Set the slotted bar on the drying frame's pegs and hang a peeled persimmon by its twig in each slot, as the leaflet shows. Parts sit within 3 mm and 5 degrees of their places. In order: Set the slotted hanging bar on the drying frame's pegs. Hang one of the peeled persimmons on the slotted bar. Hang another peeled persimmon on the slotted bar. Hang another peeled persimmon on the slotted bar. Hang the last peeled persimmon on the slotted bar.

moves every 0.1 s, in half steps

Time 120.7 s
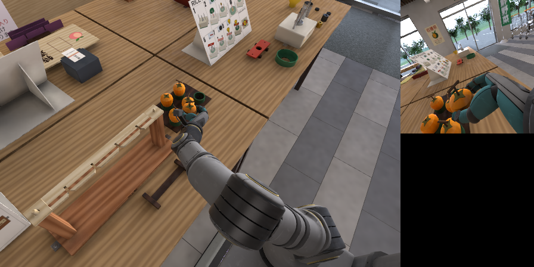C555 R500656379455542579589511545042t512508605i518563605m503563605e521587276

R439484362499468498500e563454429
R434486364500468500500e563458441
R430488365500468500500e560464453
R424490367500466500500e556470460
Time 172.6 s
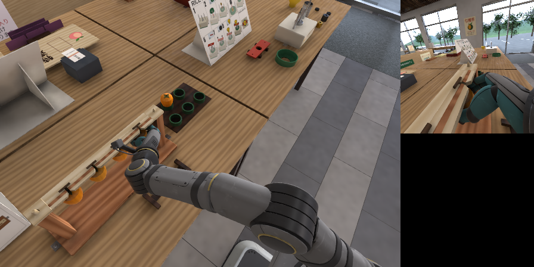C555 R462653352441561553566499575043t513508605i518565606m504562605e538594275

Rt500499500i500503500m500502500
Rt500498500i500503500m500503500
Rt500492500i500508500m500511500
Rt500491500i500510500m500513500
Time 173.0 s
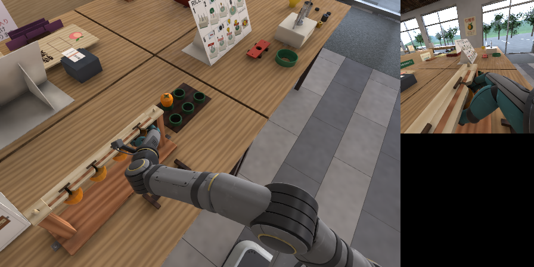C555 R462653352441561553566499575051t513505605i518570606m504568606e538594275

Rt500495500
Rt500499500
Rt500501500
hold
hold
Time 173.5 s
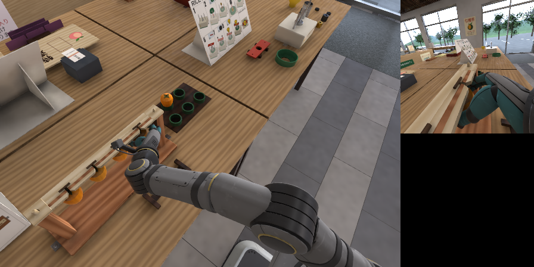C555 R462653352441561553566499575064t512501605i518577606m504577605e538594275

R516500484
R532500464
R552500436
R568496418
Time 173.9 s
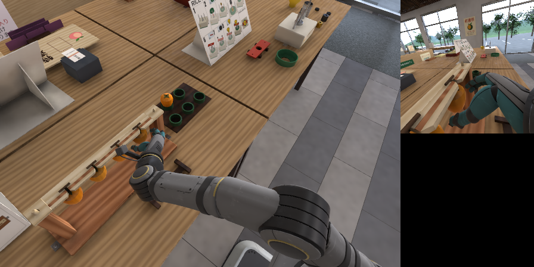C555 R467653346441561553566499575064t512501605i518577606m504577605e540590273

R576482407
R580466404
R571458415
R558458432
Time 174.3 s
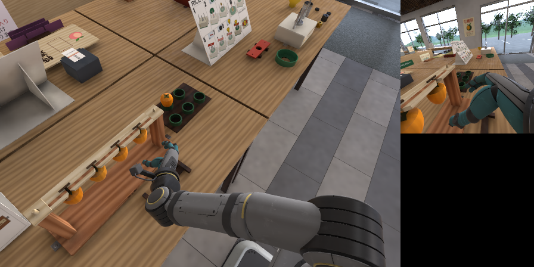C555 R478649333441561553566499575064t512501605i518577606m504577605e549580266

R538470456
R521482476
hold
hold
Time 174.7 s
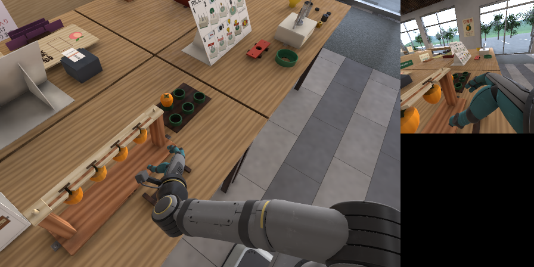C555 R481646328441561553566499575064t512501605i518577606m504577605e554576263

hold
hold
hold
hold
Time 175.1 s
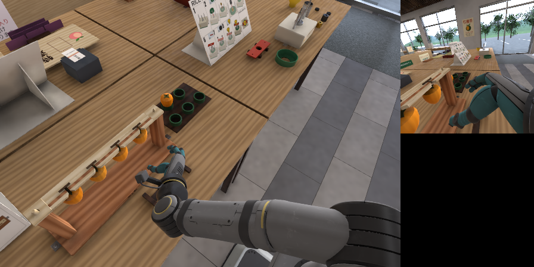C555 R481646328441561553566499575064t512501605i518577606m504577605e555576263

hold
hold
hold
hold
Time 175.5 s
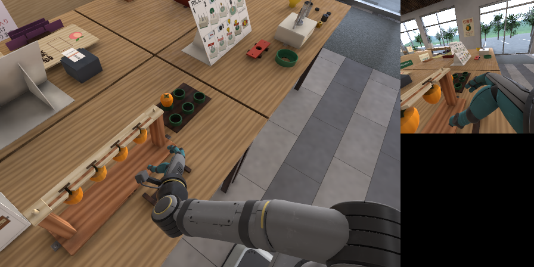C555 R481646328441561553566499575064t512501605i518577606m504577605e555576263

done
